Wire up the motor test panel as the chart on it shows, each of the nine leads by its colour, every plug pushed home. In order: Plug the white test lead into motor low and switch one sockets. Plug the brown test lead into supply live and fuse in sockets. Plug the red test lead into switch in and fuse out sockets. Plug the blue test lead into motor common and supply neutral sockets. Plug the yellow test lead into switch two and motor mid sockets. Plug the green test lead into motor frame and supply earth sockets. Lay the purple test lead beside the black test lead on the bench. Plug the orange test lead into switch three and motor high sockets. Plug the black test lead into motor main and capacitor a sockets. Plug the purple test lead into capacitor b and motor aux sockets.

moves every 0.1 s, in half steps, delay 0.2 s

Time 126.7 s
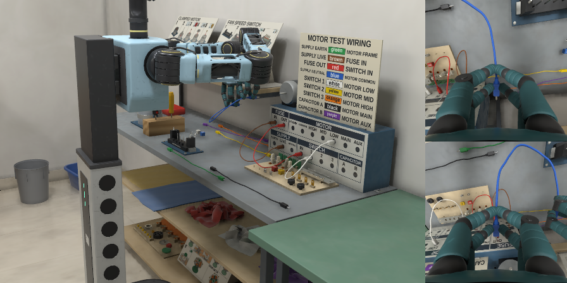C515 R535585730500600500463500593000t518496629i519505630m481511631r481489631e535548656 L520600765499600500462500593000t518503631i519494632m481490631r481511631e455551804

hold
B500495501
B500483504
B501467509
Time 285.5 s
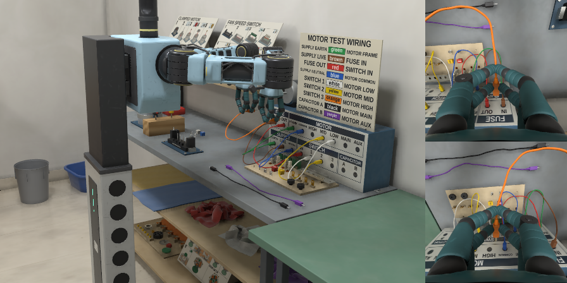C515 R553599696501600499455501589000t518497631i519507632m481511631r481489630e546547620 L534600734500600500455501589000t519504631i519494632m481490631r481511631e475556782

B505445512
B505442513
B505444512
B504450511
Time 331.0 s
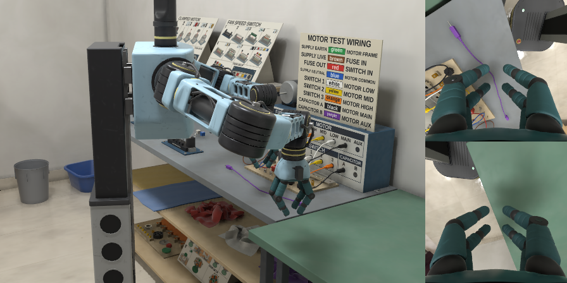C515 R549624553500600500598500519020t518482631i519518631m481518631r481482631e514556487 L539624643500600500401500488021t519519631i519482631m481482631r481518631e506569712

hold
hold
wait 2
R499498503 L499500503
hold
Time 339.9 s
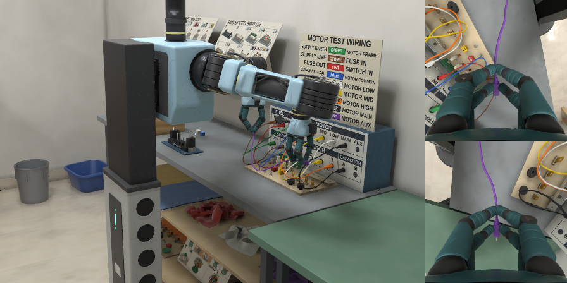C515 R568618636498600503559499581000t518496631i519506632m481511631r481490631e562554558 L538608698499600500400499498000t519503631i519494632m481489631r481511631e485565751

R520498491509402497500 L562498454499560498500
R523500494511404496500 L561498457499560498500
R529504498511410496500 L561496457499560498500
R547518513511422496500 L561490457499560498500
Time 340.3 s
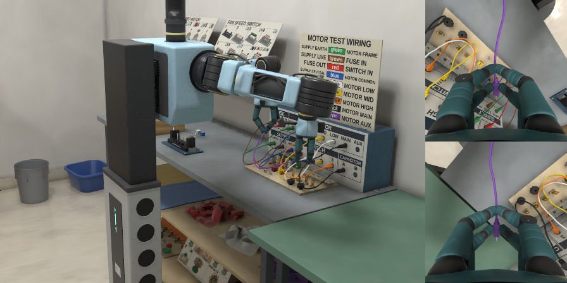C515 R572617634496600507509493599000t518496631i519506632m481511631r481490631e560553556 L549607690499600500405499532000t519503631i519494632m481489631r481511631e495562743

R570532528507438495500 L561484457499560498500
R596548548505456496500 L561476457499560498500
R614558563503470497500 L557474458499558498500
R616564569503480497500 L550474463499550496500
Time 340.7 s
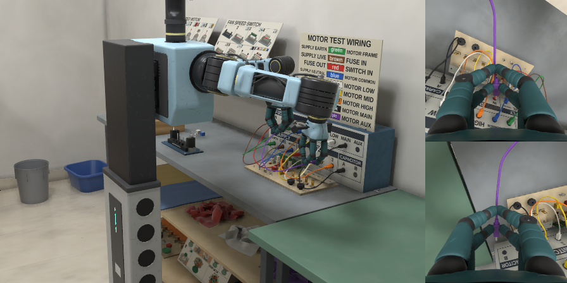C515 R579620636493599511463487592000t518496631i519506632m481511631r481490631e561553557 L559606682499600500422499562000t519503631i519494632m481489631r481511631e503559733

R604566564503486497500 L540476471501542496500
R581562554e524530591 L527482480501528497500
R558556543e515526576 L513490489501516497500
R539544531e508520557
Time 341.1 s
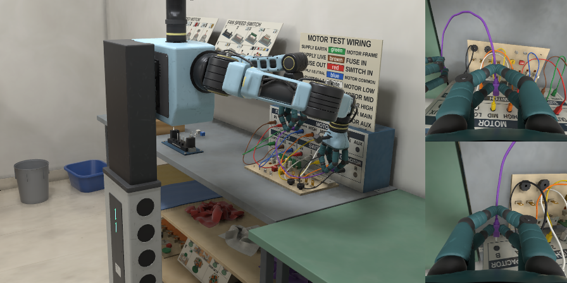C515 R598630646491599511450486585000t518496631i519506632m481511631r481490631e568559573 L569602676499600500444499583000t519503631i519494632m481489631r481511631e509555723

R523530522501500496500e506512540
R511516513e501510521
Re502504512
hold
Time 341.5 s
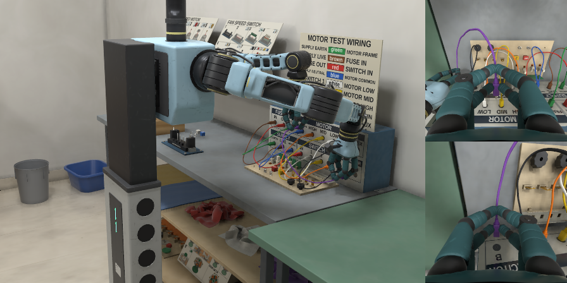C515 R607638651492599512448486584000t518496631i519506632m481511631r481490631e570563583 L571601674500600501450499587000t519503631i519494632m481489631r481511631e510554721

hold
hold
L496498501
hold
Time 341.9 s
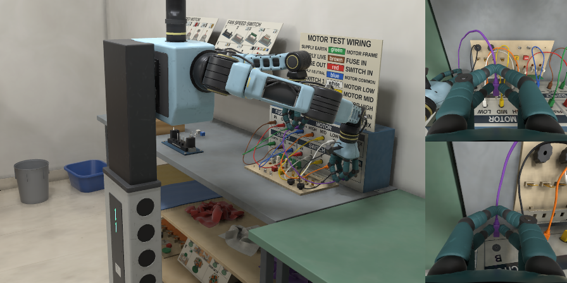C515 R607639652493599512448486584000t518497631i519506632m481511631r481490631e571563584 L571601674500600501450500586000t519503631i519494632m481489631r481511631e510554721

R498498501
L494498502
hold
R496498501
L496498501
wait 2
R506496506
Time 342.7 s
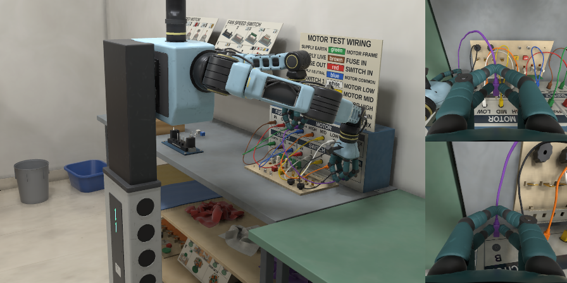C515 R607639652493599512448486584000t518497631i519506632m481511631r481490631e571563584 L570601675500600501450500586000t519503631i519494632m481489631r481511631e510554721

R514494510
R517494513
R515496512
R512498510
R512498509
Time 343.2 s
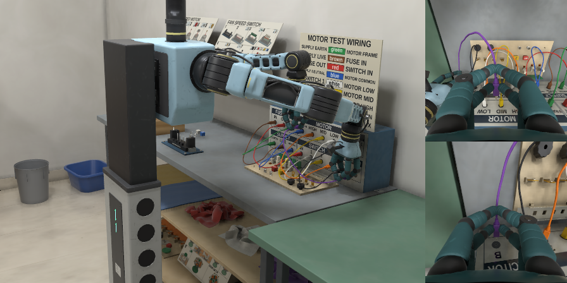C515 R609639654493599512448486584000t518497631i519506632m481511631r481490631e571563586 L570601675500600501450500586000t519503631i519494632m481489631r481511631e510554721

R508496505
R506494504
hold
R503496503
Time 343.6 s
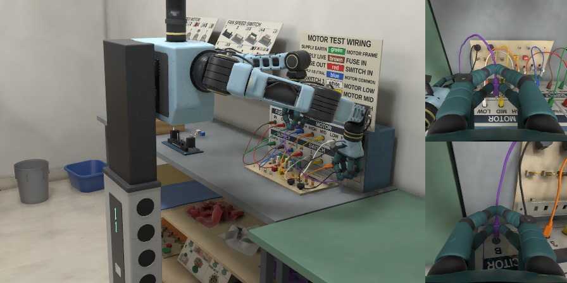C515 R612639655493599512448486584000t518497631i519506632m481511631r481490631e571564589 L570601675500600501450500586000t519503631i519494632m481489631r481511631e510554721

hold
hold
hold
hold
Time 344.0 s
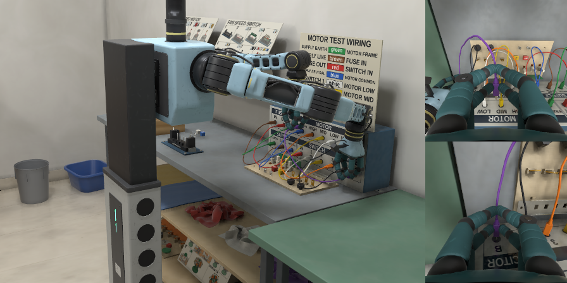C515 R613638655493599512448486584000t518497631i519506632m481511631r481490631e571564590 L570601675500600501450500586000t519503631i519494632m481489631r481511631e510554721

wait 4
R504498505
R510500509
R516500514
R518500515
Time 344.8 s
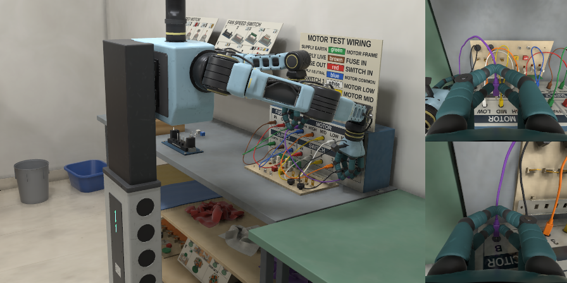C515 R613639655493599512448486584000t518497631i519506632m481511631r481490631e571564590 L570601675500600501450500586000t519503631i519494632m481489631r481511631e510554721

hold
R512498510
hold
hold
